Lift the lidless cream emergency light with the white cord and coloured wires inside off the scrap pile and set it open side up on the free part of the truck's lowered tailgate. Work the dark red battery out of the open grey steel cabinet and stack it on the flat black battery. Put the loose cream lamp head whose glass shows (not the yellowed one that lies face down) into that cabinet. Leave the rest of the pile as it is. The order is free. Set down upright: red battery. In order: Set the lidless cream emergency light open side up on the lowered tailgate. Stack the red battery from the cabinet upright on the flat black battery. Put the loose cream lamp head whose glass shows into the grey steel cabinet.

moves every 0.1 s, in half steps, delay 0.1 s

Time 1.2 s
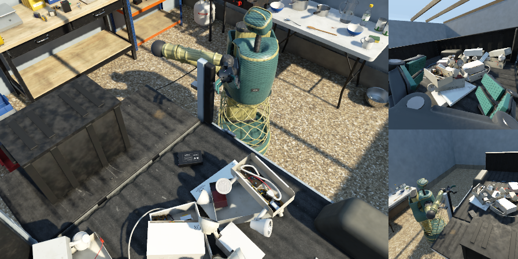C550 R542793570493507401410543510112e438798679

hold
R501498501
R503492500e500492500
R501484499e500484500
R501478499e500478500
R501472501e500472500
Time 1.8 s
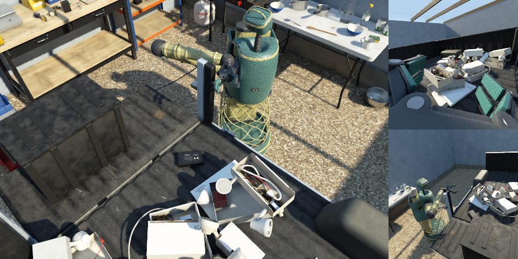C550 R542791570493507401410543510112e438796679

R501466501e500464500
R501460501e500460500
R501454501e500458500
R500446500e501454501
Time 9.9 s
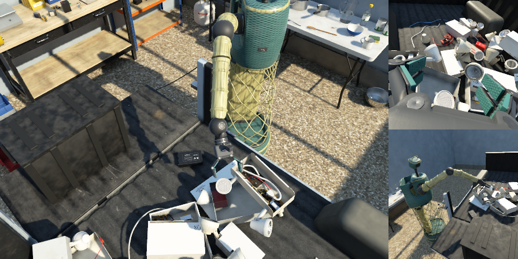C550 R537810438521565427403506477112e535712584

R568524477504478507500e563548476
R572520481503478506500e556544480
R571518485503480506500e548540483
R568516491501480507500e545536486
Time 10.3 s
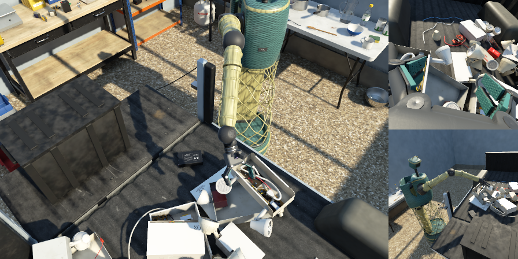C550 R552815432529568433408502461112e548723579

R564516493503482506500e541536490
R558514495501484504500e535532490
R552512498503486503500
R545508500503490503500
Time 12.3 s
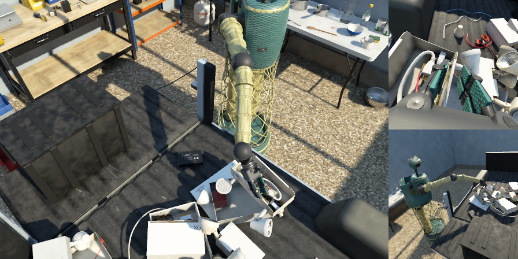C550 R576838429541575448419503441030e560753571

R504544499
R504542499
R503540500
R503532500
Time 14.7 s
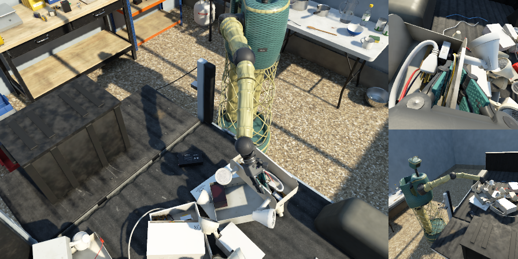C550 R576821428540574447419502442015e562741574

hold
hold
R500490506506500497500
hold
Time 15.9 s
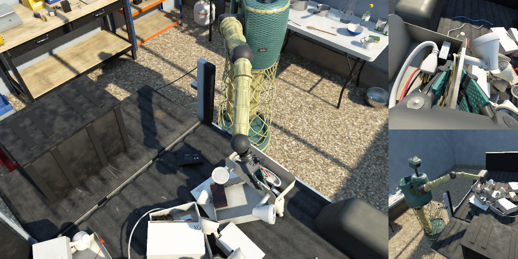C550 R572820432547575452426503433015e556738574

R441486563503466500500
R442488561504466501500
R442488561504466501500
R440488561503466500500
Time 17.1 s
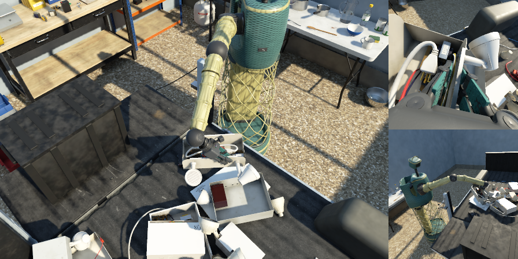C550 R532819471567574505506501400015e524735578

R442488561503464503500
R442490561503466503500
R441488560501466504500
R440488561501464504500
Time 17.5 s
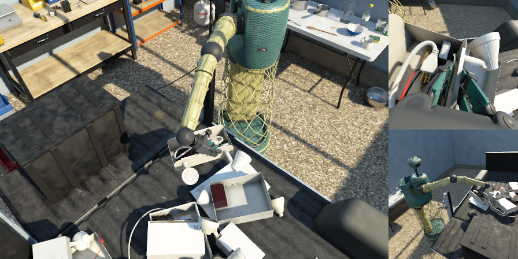C550 R521818481564574521530501405015e519736579

R442488561501464504500
R442492561501466504500
R441492563501466504500
R440490564503466506500
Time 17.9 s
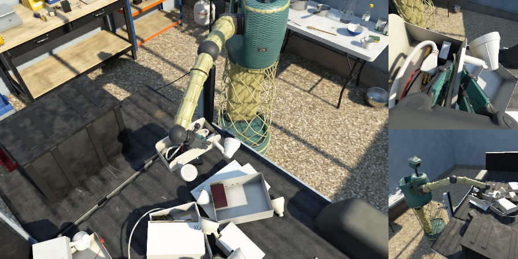C550 R508818494556574537556499417015e515736580

R441492565501464507500
R441494568500464506500e509458514
R442494570500466506500e509454514
R441494571500466506500e506454517
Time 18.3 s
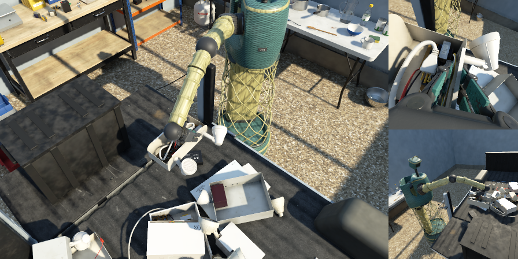C550 R495819508543575551577499437015e514730582

R440496573501464504500e504456518
R438498574501464504500e503452523
R438500577500464506500e504450524
R438502580500466506500
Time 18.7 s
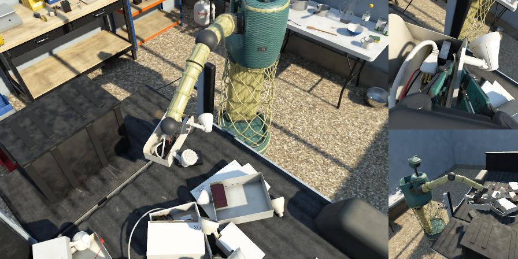C550 R479821525525575561593498464015e513719586

R438502582500466506500
R438506585497466506500
R441508588497466506500
R441510591499468504500
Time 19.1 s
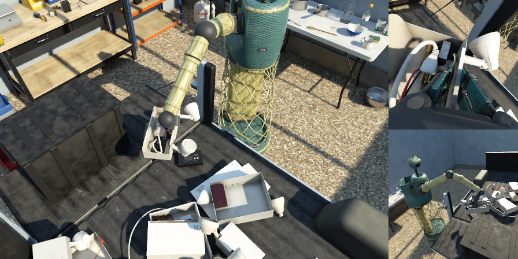C550 R467824540509575565599498488015e512712590

R444512591499468504500
R445516592499470504500
R448518592499472504500
R453520594497474503500
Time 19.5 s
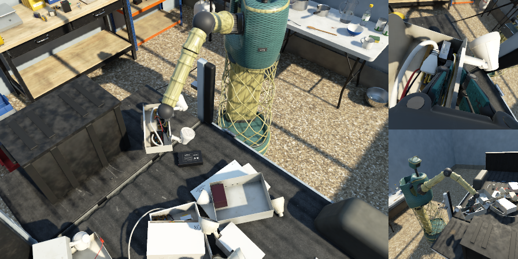C550 R454829560492576565599498514015e510703596

R454522595497476503500
R455522594497478503500
R457524595497478503500
R460526595497478503500
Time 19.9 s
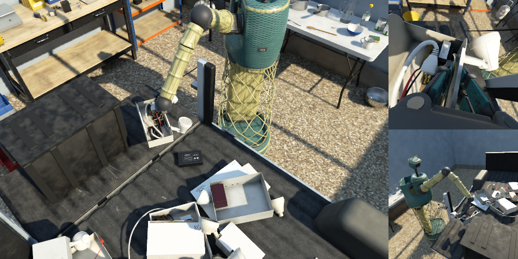C550 R442837582479576561593498536015e505697602

R460526595499478501500
R460526595499480501500
R460528595497480503500
R461532594496480501500
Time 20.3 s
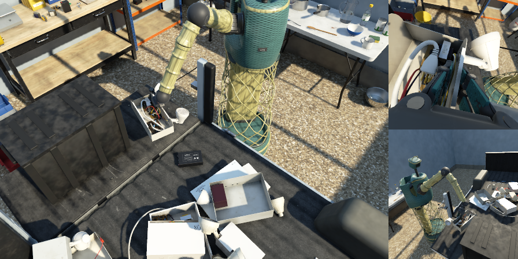C550 R433844600470576557587497550015e503697603

R464538591497480500500
R468544581499482501500
R474550567497486503500
R483560548497490503500
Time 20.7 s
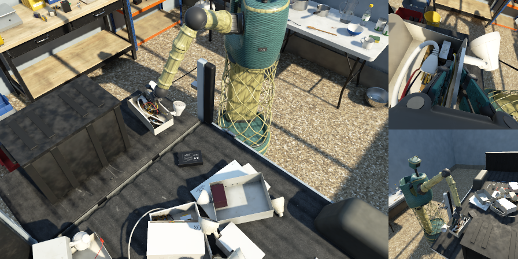C550 R424855619461577551577497563015e500703601

R493568530497494500500
R499572516497496500500
R501568507
R506554503
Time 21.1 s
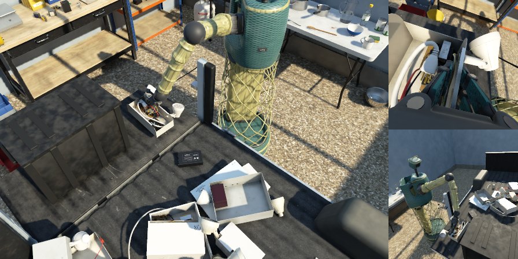C550 R420874626458576550574497567015e498724591

R507534501
R506520503
R506516503
R507516501
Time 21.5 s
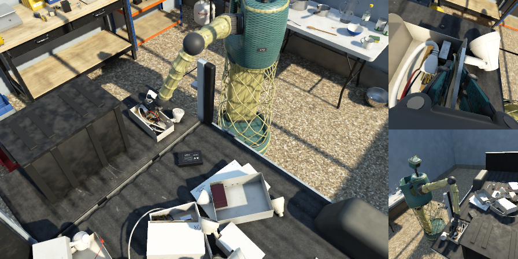C550 R420884626459578548574497567015e495730590

R506520500
R504520499
R503520500
hold
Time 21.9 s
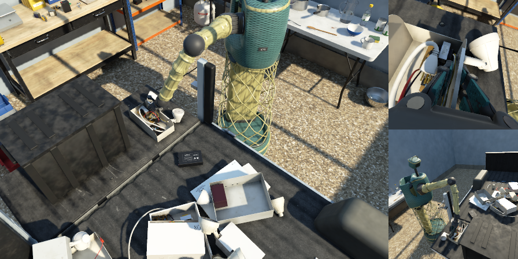C550 R421885626458577549574497567015e496733588

hold
R503512500
R501512501493500501526
R501510501
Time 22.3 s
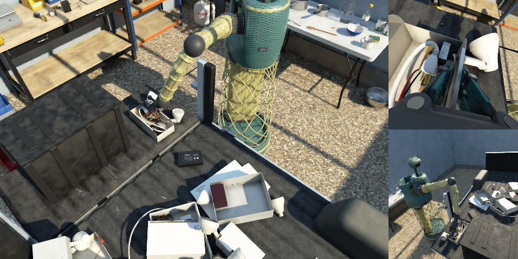C550 R421885626458576549574497567015e497733588

R501508501
R499504496497498500500
R500498500
R501486499
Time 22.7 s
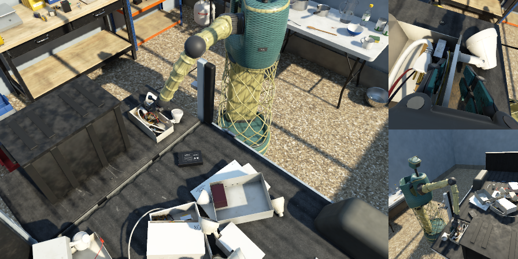C550 R421886626458577547574500567041e498734587

R503468497
R504446499
R506428500
R506416497e504416532
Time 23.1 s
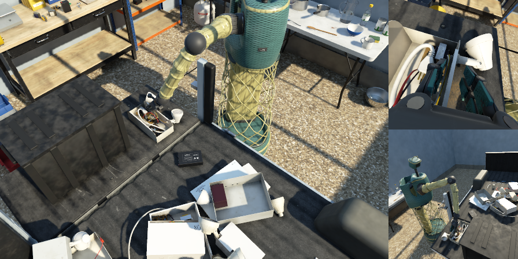C550 R421880626458578546574500568042e499727589

R506412497
R504418496
R504430496
R504446499
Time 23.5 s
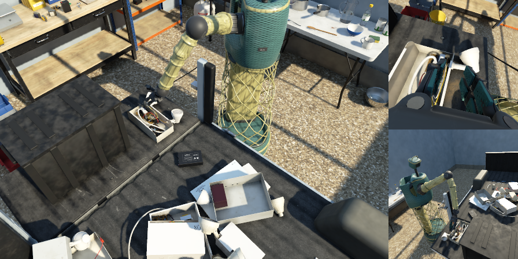C550 R422861625457578546573500568042e501709597

R503464500
R500482500
hold
hold
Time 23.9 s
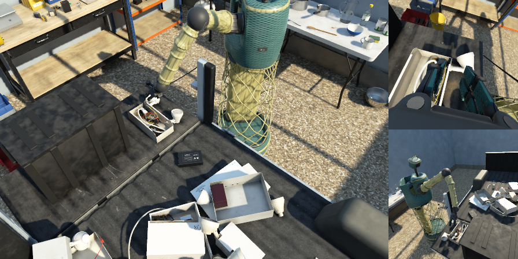C550 R422853625458578546574500568042e502701601

hold
hold
hold
R503498500
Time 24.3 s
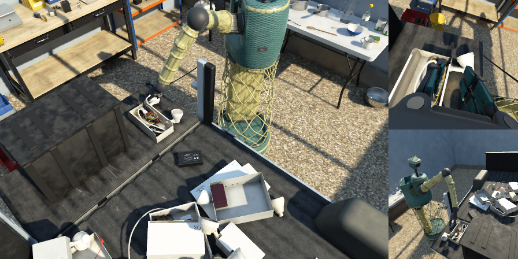C550 R422853625458578547574500568042e502701601

hold
R503498500
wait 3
R501498499499502501500
R500498494497504503500
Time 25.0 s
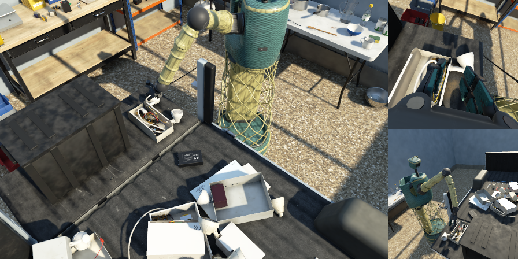C550 R423853625458578547574500567042e503701600

R497498489496506504500
R497498483493510507500
R496496476490516510500
R494496472487520513500
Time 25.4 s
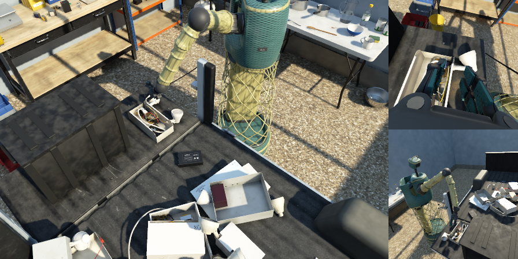C550 R422853622457578546578506562042e504702600

R494496466486522514500e506504494
R493496459482524516500
R493496453480528517500
R495496448479532519500
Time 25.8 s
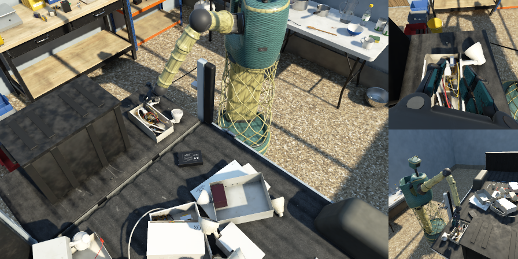C550 R420852613456578544586522546042e505703598

R498496439475536520500e517510489
R498494434472540520500e514510489
R498496431470542521500e517512486
R502498424468544521500e520514483
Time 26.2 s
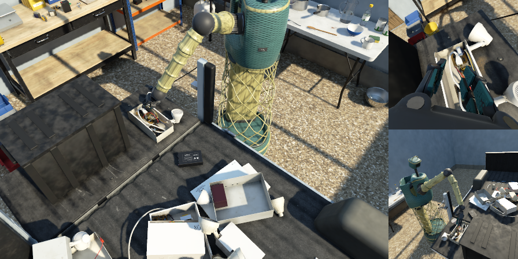C550 R419851599457580541590542514042e509705595

R507498417466546520500e523516483
R512496411465548521500e525516483
R515498408463550520500
R519498404461552517500
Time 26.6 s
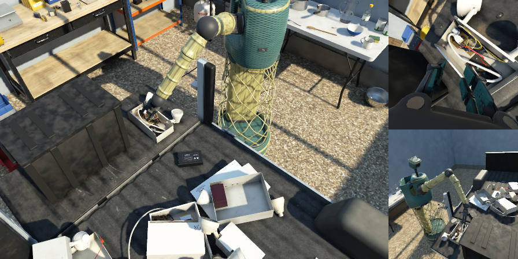C550 R421851581457583536579554470042e514709591

R525498398459554516500
R532500397459554513500e524516484
R537500391458556512500e520516486
R543500391458558509500
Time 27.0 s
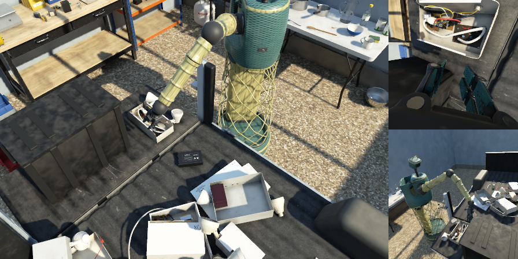C550 R427851557460588527550545426042e520713587

R549500388459558505500
R556500384458556500500
R562500386459556499500
R567498386460558495500
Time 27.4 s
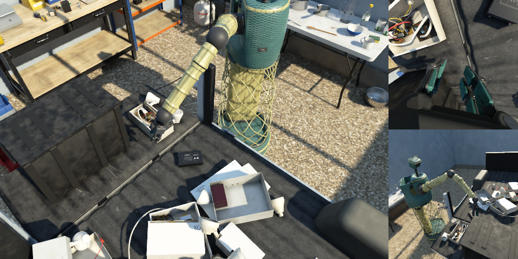C550 R438852532467593515509519402042e526719583

R574498388462556490500
R577498391463554489500
R580496393466554486500
R584496398469554483500
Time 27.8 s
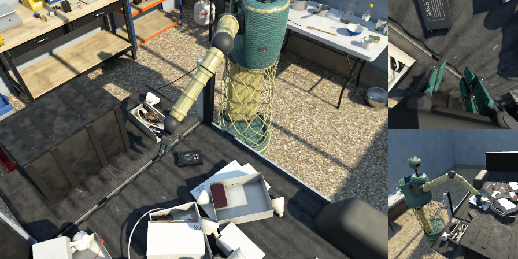C550 R457852505478598499462490408042e534726579

R586494402472550480500
R589492408474548478500
R589490413477546478500
R589488419479542476500
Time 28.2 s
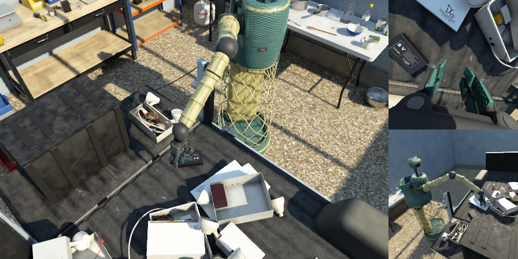C550 R474851486489599488432484429042e538730577

R587488426481540476500e517518491
R583488433484538476500e521518493
R580488439486534475500e517516494
R576486443487530476500e514514494
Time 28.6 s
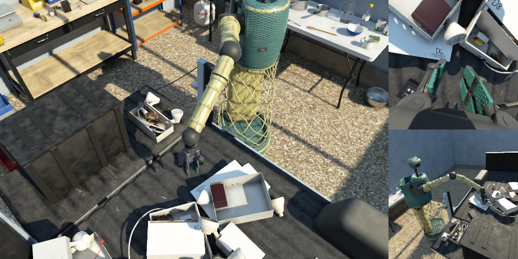C550 R493849470501597477411490455042e543734575

R569488450491526477500e514516497
R563488459493524479500e510512496
R556488466494522480500e508508497
R549488470494518483500e508508497
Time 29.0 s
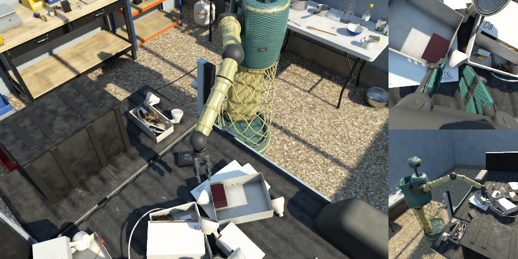C550 R509846458513594470403505476042e547738574

R542490474496514484500e506508500
R537492480497510489500e504506499
R527494484497508492500e504504499
R517496491499506493500e506504500
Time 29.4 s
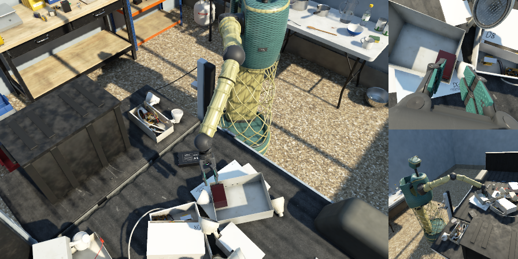C550 R517844453518592466402514485042e549740574

R508498497e500502500
R503498500
hold
hold
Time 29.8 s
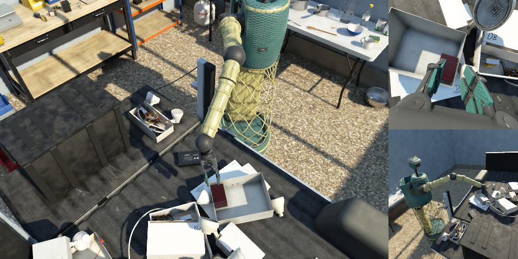C550 R518844453519592466402515486042e549740574

hold
R506516497500500500460
R508536491500500500460
R511554486500500500460
R514562483
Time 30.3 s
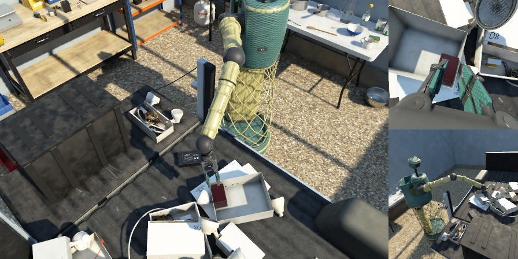C550 R519848452519592466402515486024e548744573

R515564484
R515560484
R513548490
R507536496
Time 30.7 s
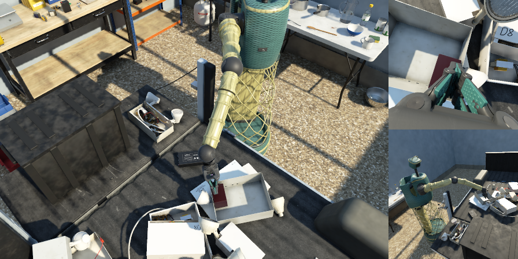C550 R522862448519592466402515486000e547758571

R506528500
R506528503
R506526503
R506532503500502500500
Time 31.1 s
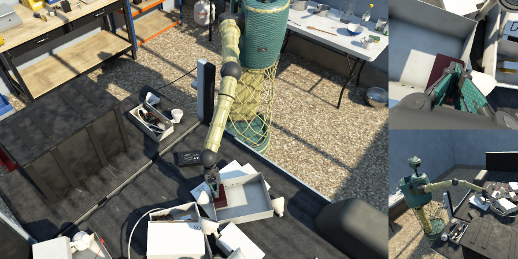C550 R524868448519592466402515486000e546763571

R517532500
R530532496
R544530493
R558528487
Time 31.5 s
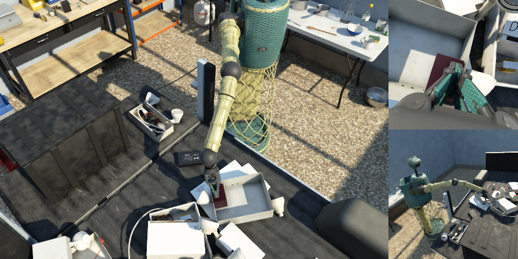C550 R524868447518592465402514487000e548764571

R561528487
R556528488
R549528490
R541528493
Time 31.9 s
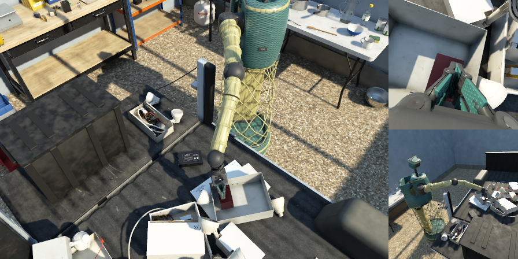C550 R533867445518592466402514486000e551766571

R527518496
R517508497
R511494497e510494499
R508482500499500499540
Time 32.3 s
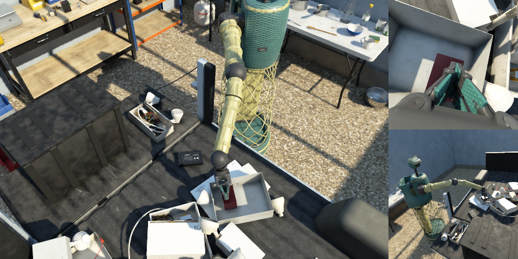C550 R537867444518592466402514486000e553765570

R507476504499500499540
R504478510499500499540
R500492508500500500540
R499498501500500500540
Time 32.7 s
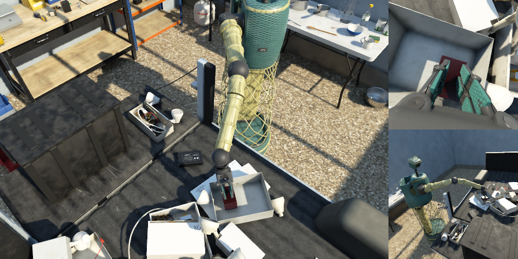C550 R538863445519592465402515486047e556760571

R501502499500500500537
R506500500
hold
hold
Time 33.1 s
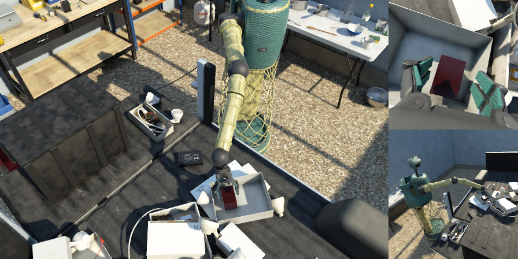C550 R538863445519592465402515486091e556760571

R500500500
hold
hold
R504514501
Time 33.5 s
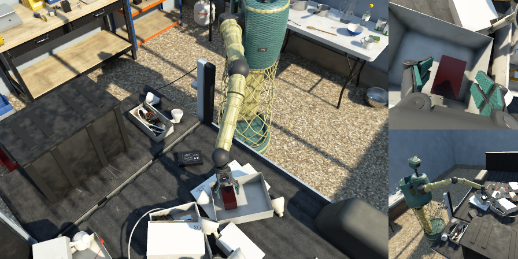C550 R538863445519592465402515486092e556760571

R510532501501502501500
R511542503
R509540503500502500500
R507538504
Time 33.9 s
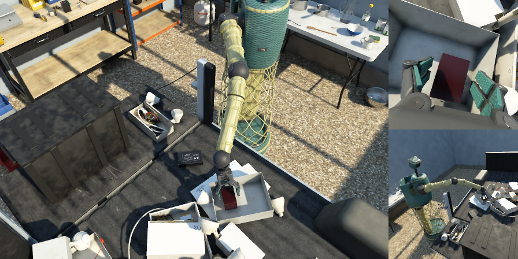C550 R540869445518592466402515487092e556764571

R507536504
R507536504
R504532504
R501516501
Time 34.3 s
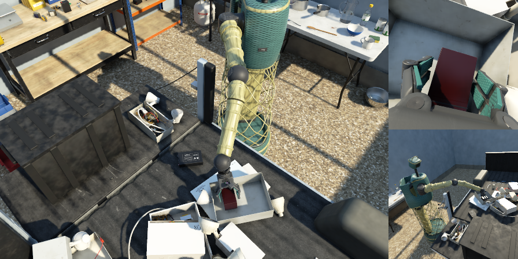C550 R541878446518592466402515488092e556771571

hold
hold
R501498501500500500460
R503500500500500500460
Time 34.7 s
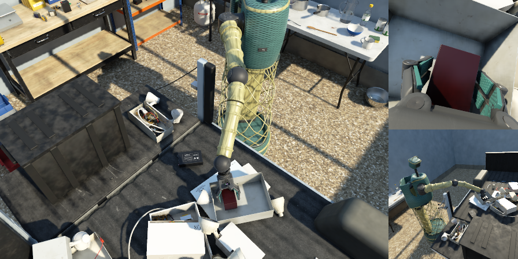C550 R541879446518592466402515488092e556772571

R501500499500500500460
R500500500500500500460
R499500501500500500490
R500500500500500500490
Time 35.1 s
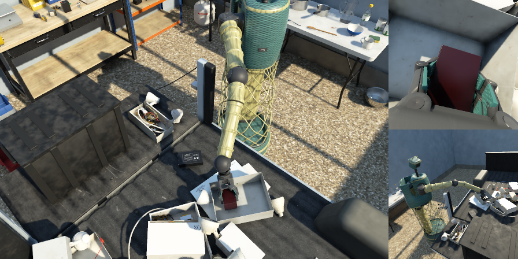C550 R542879446518592466402515488070e556772571

R500500500500500500490
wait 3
R501498501
hold
hold
R500484500
